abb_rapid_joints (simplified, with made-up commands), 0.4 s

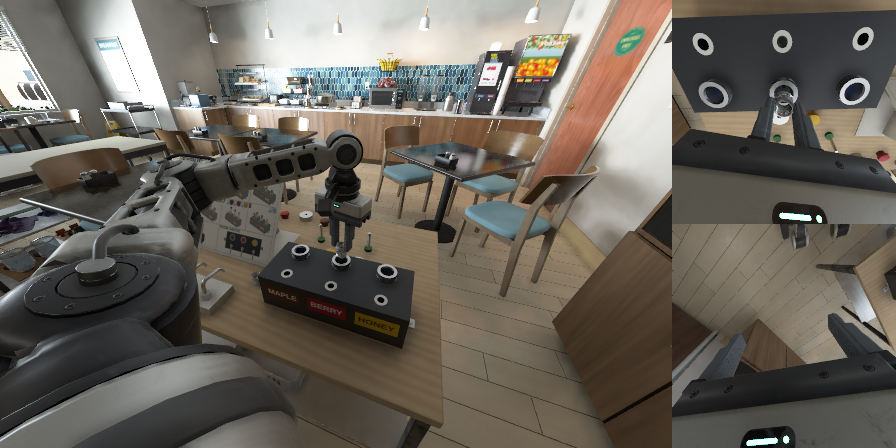R joints -6 137 42 99 -36 105 -142, 311 -256 445, 0 0 -100, 0 100 0, 110. L joints 76 76 -67 111 90 -101 48, 384 361 167, 0 0 -100, -23 97 0, 24. Torso joints 384. Base. Head 48 32. Camera 100 66 478, 57 63 -54, 74 -67 0
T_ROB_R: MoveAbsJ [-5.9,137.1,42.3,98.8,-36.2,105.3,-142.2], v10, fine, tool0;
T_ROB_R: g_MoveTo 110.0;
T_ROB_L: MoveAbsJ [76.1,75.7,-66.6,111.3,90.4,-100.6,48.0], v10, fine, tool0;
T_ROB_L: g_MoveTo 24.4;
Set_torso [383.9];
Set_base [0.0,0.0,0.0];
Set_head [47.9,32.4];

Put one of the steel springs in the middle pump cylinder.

T_ROB_L: MoveAbsJ [75.4,76.1,-66.8,111.7,90.1,-99.6,47.9], v10, fine, tool0;
T_ROB_L: g_MoveTo 14.2;
Set_base [-0.1,0.0,0.0];
Set_head [47.7,32.4];
